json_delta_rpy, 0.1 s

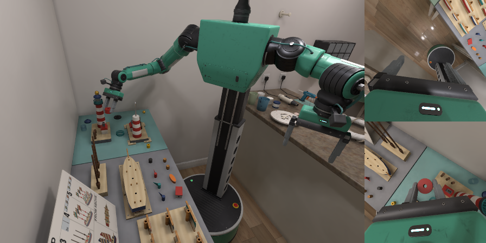R 423 -559 233, 54 8 -84, 17 -99 1, 39. L 443 420 451, 0 0 -100, 0 -100 0, 110. Base. Camera 1039 357 782, -73 -47 -50, -57 82 7

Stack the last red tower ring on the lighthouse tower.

{"right": {"position": {"x": -18.3, "y": 14.1, "z": 11.9}, "rotation": {"roll": -0.3, "pitch": 0.0, "yaw": 7.5}, "grip": 0.30}}
